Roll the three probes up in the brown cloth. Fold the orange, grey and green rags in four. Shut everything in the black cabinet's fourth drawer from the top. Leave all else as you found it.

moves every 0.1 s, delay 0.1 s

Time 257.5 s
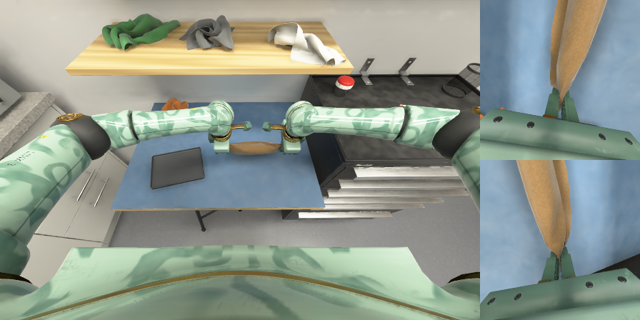C558 R543628344500596526500474596006e602552294 L485628344500597526500526403007e420561302 E500558

R500499521506500500500 L500499521506500500500
R499499520506500500500 L500499520505500500500
R500499521506500500500 L500499520505500500500
R500499521506500500500 L500499521506500500500
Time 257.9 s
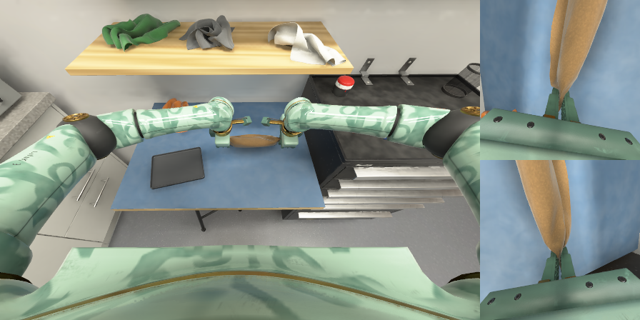C558 R543628353500594534500466594006e600553295 L485628353500594533500533406007e422561302 E500558

R500499520506500501500 L500499521506500500500
R499499520505500501500 L500499520506500500500
R500499521505500500500 L500499520506500500500
R500499521506500500500 L499499520506500500500
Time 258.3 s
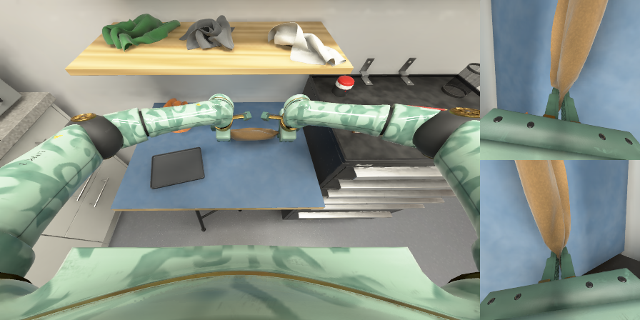C558 R543628362500591540500460591006e597554296 L485628363500591541500541409007e425562302 E500558

R499499520506500500490 L499499521506500499500
R500499520506500500500 L500499520505500499500
R500499520506500500500e491500504 L500499520505500500500
R500499520505500500500 L500499520505500500500
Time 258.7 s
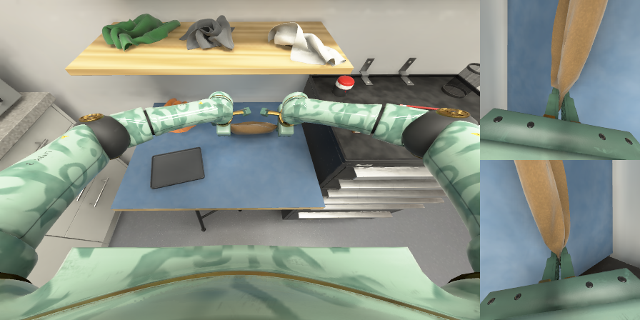C558 R543628371500588548500452588005e593556298 L485628372500588547500547412007e429563303 E500558

R500499520505500500500 L500500520505500500500
R500500520504500500500 L500501520505500500500
R500500520504500500500 L500500520504500500500
R500501520504500500500 L500500520504500500500
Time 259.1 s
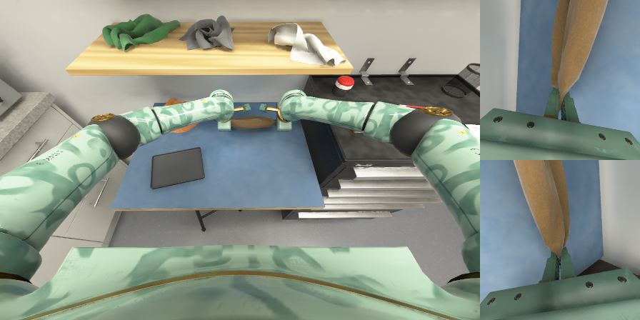C558 R543628380500585553500447585005e589557300 L485629380500585553500553415007e434563303 E500558

R499501519505500500500 L500500520504500500500
R500501519504500500500 L500501519504500500500
R500501516504500500500 L500501516504500500500
R500500511 L500500511503500500500
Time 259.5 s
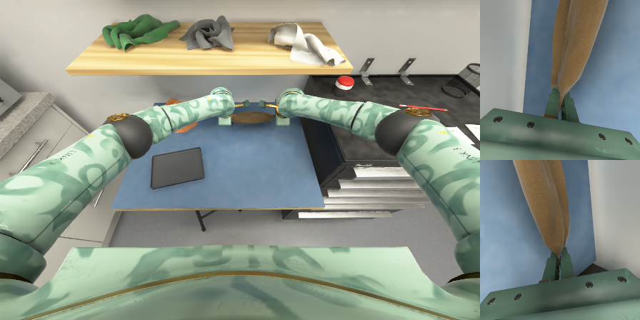C558 R543629388500582557500443582005e583558301 L485629389500582557500557418007e441563303 E500558

R500499505 L500499505
hold
hold
hold
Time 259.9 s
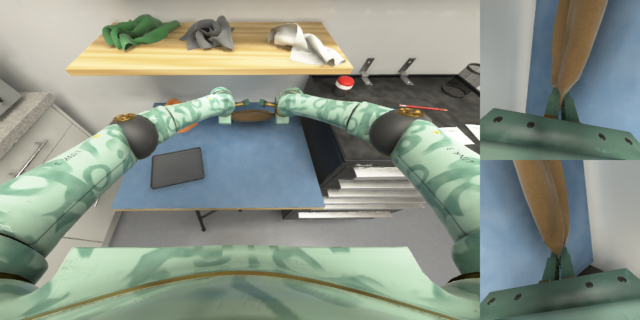C558 R543629390500581558500442581005e580559302 L485629391500581558500558419007e445563303 E500558

hold
hold
hold
hold
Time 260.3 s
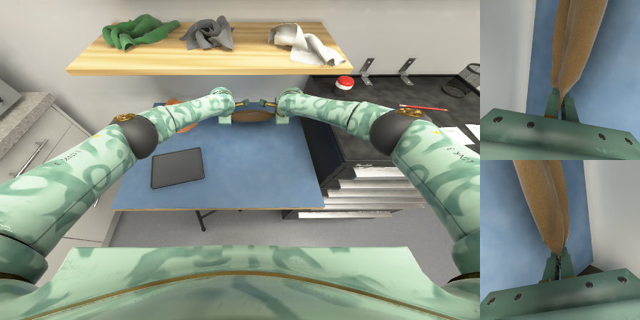C558 R543629390500581558500442581005e580559302 L485629391500581558500558419007e444563303 E500558

R499501499 L500501499
R499503498500500501500 L500503498
R500505497499500501500 L500505497499500499500
R500505496498500500500 L500505496498500499500
R499506495498500500500 L500506495498500500500
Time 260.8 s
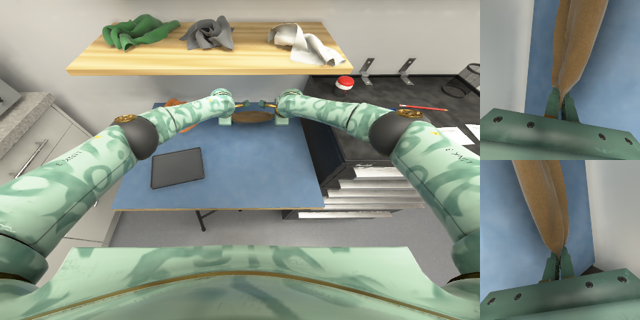C558 R543631390500582558500442582005e580560302 L485631391500582558500558418007e445564303 E500558

R500506495498500500500 L501506494498500500500
R501505495498500500500 L500505494498500500500
R500504494498500500500 L500504494497501500500
R500504493497500500500 L500504493497500500500
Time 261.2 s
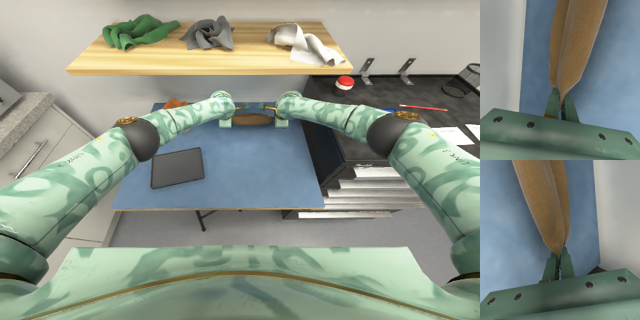C558 R543633388500583555500445583005e580561301 L485633389500583555501555417007e445565302 E500558

R500504493497500500500 L500504493497500500500
R500503493497500500500 L500503492497500500500
R500503492497500500500 L500502492497500500500
R500502492497500500500 L500502492497500500500
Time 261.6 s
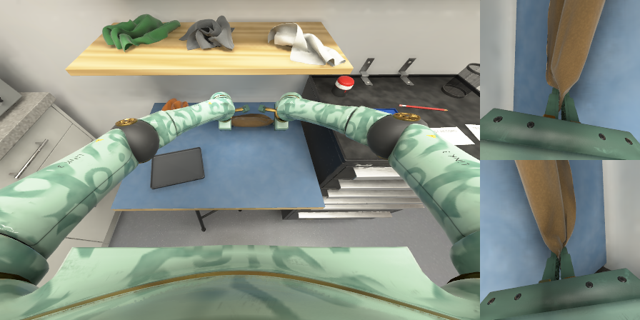C558 R543635385500586552500448586005e580561301 L485635386500586551500551414007e444565302 E500558

R500502492497500500500 L500503492497500500500
R500502493497500500500 L500502493
R500501495 L499501495498500500500
hold
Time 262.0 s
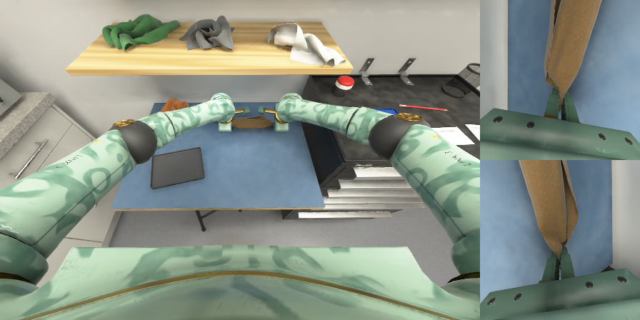C558 R543637382500588548500452588005e581561301 L485636383500588548500548412007e442566302 E500558

hold
hold
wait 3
R500499500 L500500500
R500499502 L500500501
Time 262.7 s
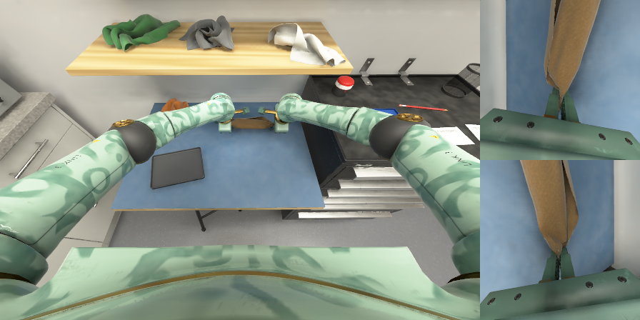C558 R543637382500588547500453588005e581561301 L485636382500588547500547412006e442566302 E500558

R500499504 L500500503
R500499505 L499500505
R500500504 L499501506
R500500503
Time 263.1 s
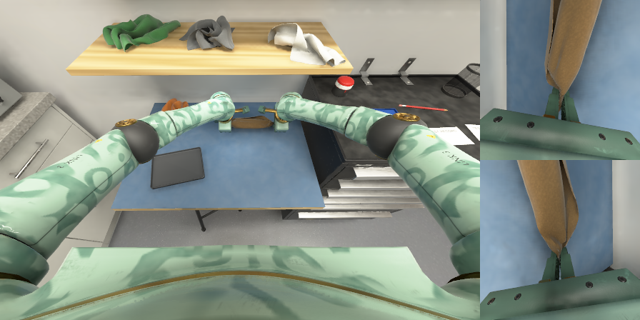C558 R543637383500588547500453588005e580561301 L485636384500588547500547412007e444566302 E500558

L500500503
L500500502
hold
R501499500
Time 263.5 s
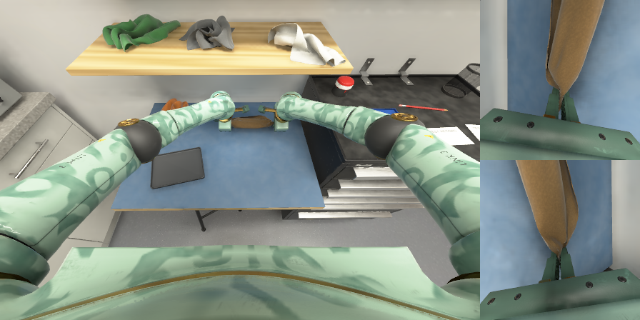C558 R543637384500588547500453588005e579561301 L485636384500588547500547412006e446565302 E500558

hold
hold
L501500500500500500500
R500499501
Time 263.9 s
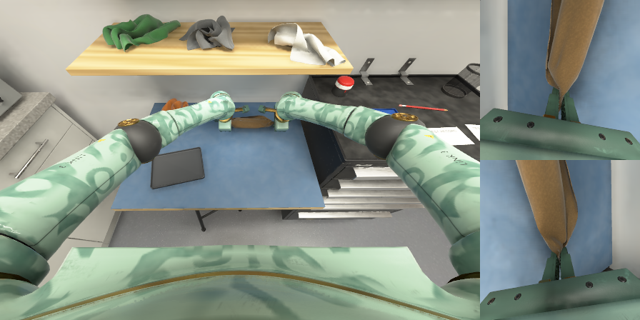C558 R543637384500588547500453588005e579561301 L485636385500588547500547412006e446565302 E500558

hold
hold
hold
R500497499499500499523 L501497501501500500522
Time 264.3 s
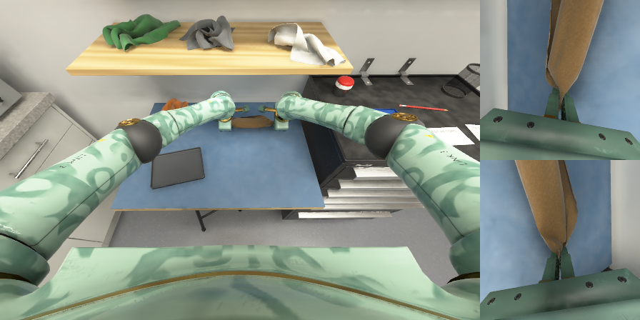C558 R543636384500588547500453588005e579561301 L485636385500588547500547412006e446565302 E500558

R500494499499500499530 L501493501501500500528
R500490495500500500500 L500487498502500500500
R501486493502500500505e515490499 L499484494502500499534e479493504
R501484491503500500500 L499484491502500499500e477492504
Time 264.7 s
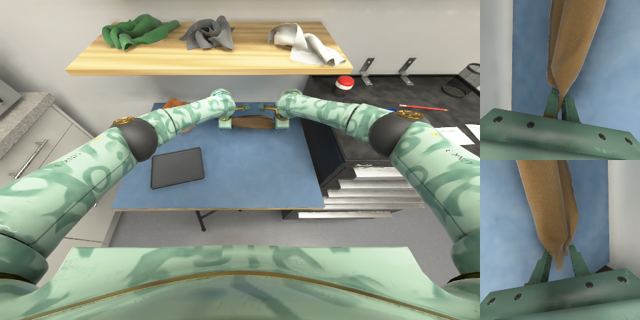C558 R543633383500588547500453588040e580560301 L485633384500587549500549413023e444565302 E500558

R501485490502502501500 L498486490502499500500
R501487488502504503500 L496486489502498499500
R500487487502506504500 L494486488502497498500
R500488486502508505500 L491488488502496497500
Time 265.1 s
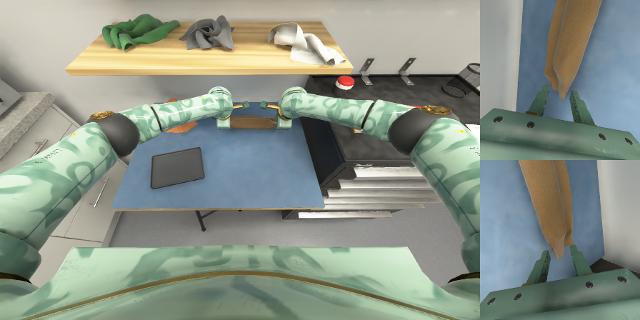C558 R544627379500586551505449586040e588556300 L484627380500586551503551414040e434562304 E500558

R500489486501508505500 L490490489502495497500
R501492485500509505500 L489494493501494496500
R501493486499509505500 L490497496500492495500
R500495486498509505500 L489498498500490494500
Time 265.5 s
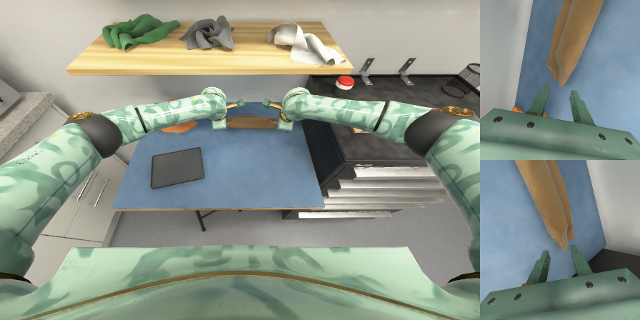C558 R544623373501585552519449584040e594555298 L480623376501584554512553416040e425561303 E500558

R500495486498510505500 L489498498501490494497
R500495486498510506500 L489498498501489493500
R500495486497510506497 L489498498501489493500
R501496486497510505500 L488499499500489493500
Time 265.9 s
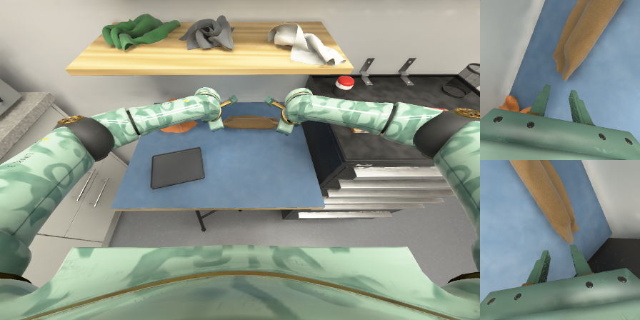C558 R544621367500587550536454581040e597554296 L475622375500584554531552420037e421562301 E500558

R500496487498510505500 L489499499500489493500
R499496487498510505500 L488499499501489493500
R500496486497510505500 L487499498501489493500
R500497486497510506500 L486499499501489493500
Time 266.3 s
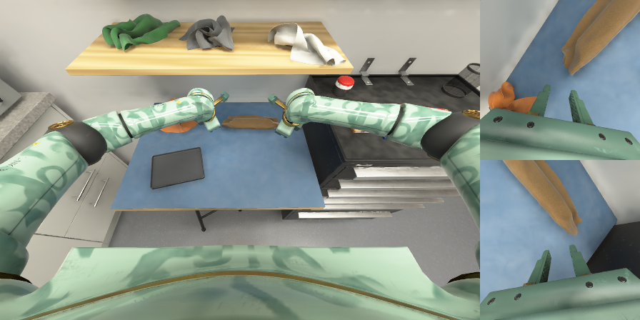C558 R544619361501588547551459576037e600554295 L470622375500583555548548427037e416564299 E500558

R500498487498510506500e505496498 L487499499501489493500
R500498487498510505500 L487499499500489493500
R500498488497510505500 L487499500500490493500
R500499490497508504500 L488500500501492494500
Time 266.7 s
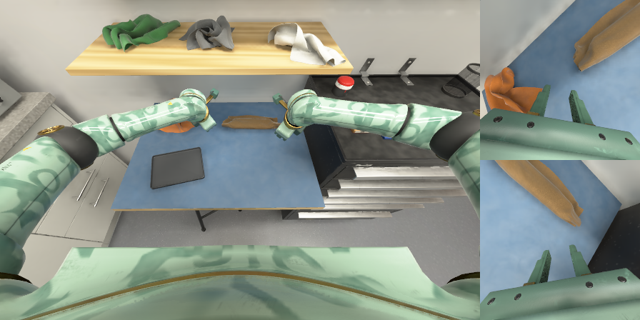C558 R544618356500590544565467569037e602553294 L464622375500583556564543436037e412565297 E500558

R500500493498505503500 L492500499501494496500
R500500496499503502500 L496499499500496498500
R500499498
hold
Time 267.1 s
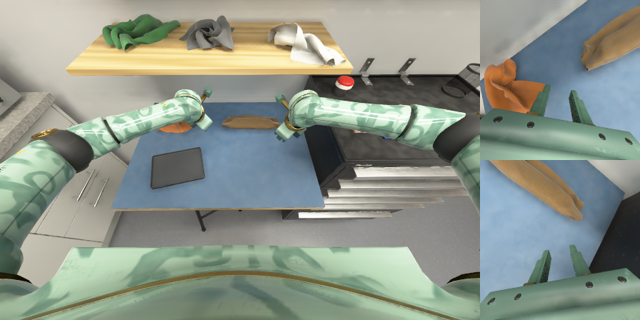C558 R544618354500591541571471564037e603553293 L461622375500583556571540442037e409565296 E500558

hold
L496500502500498498500
L493500504500495496497
L490501506499491494500
L488502508499488493500
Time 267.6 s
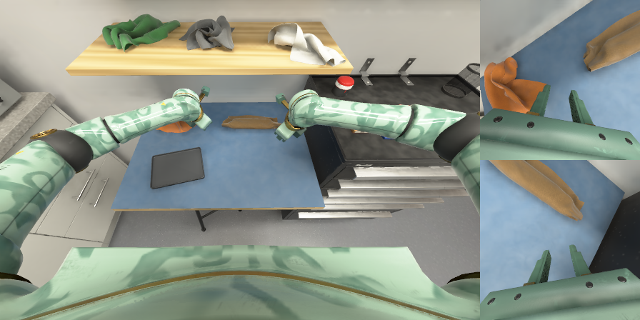C558 R544618353500591541571471565037e603553293 L460622376500583556574537444035e409566295 E500558

L486503509499487492500
L487503509499487492500
L488504509498487492500
L488505508498487492497
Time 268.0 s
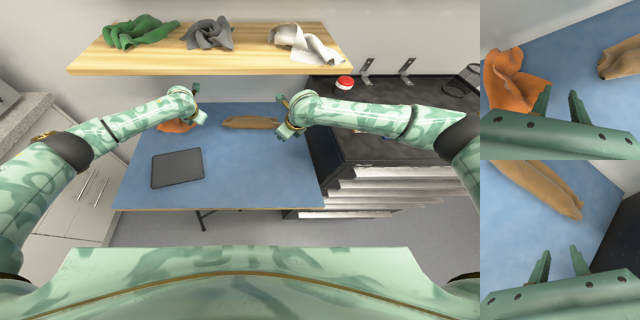C558 R544618353500591541571471565037e603553293 L455623380499584554587528458034e409566295 E500558

L488505508499487492500
L489506508499487492500e502499501
L490506509499488492500
L490506509499488492500
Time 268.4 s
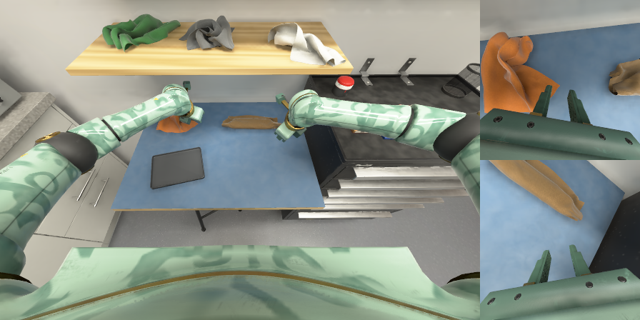C558 R544618353500591541571471565037e603553293 L450626383499585552596516476031e411567296 E500558

L489509509499488493500
L490511509499489494500
L493513507500491494500
L496513504500492496500
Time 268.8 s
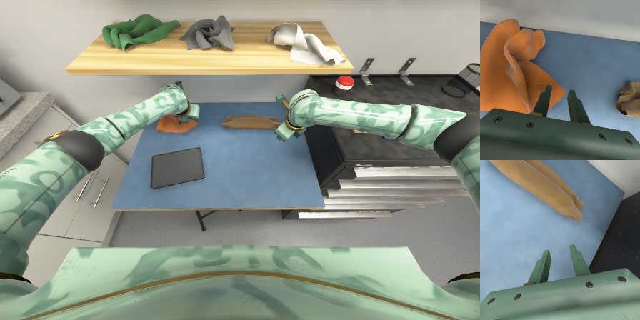C558 R544618353500591541571471565037e603553293 L445630388500586550600505493031e414568297 E500558

L498512501500495498500
L500509500
L499505500
hold
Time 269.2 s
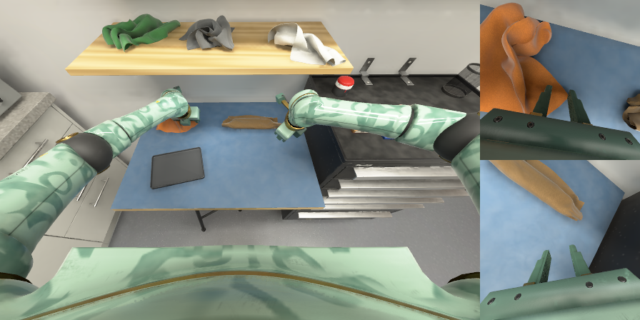C558 R544618353500591541571471565037e603553293 L444635389499587550600501500031e417569297 E500558

hold
L500499499
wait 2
L500501499
L500502499
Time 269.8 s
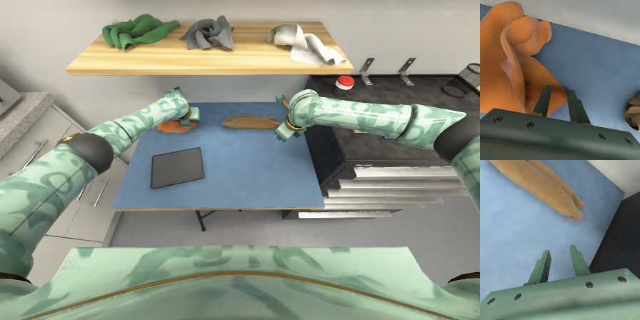C558 R544618353500591541571471565037e603553293 L444636389499586550600501500031e417570297 E500558

L501502500
L500502500
L500503500
R500500500
